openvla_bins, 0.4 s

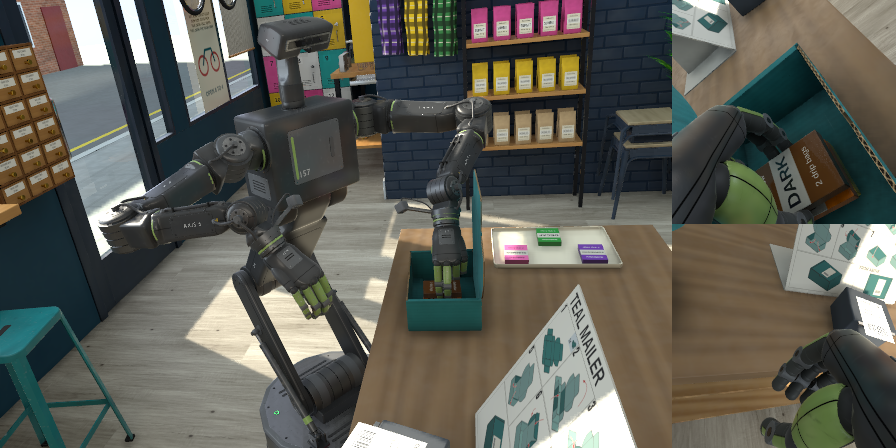R -38 156 1077, 26 81 52, 69 22 -69, 26, tips 15 27 125, 21 67 126, 4 67 126, -12 67 121, -27 70 109. L 248 144 1250, 13 91 40, 14 -42 90, 54, tips 15 -13 124, 24 -81 125, 7 -81 125, -10 -42 56, -22 -42 51. Base. Camera 1523, -12 -91 -40

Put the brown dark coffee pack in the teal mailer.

128 128 128 128 128 128 67 128 128 128 128 128 128 128 128 128 128 128 128 128 128 128 129 128 128 128 128 128 160 128 139 129 129 121 129 128 122 129 128 128 128 128 128 128 128 128 128
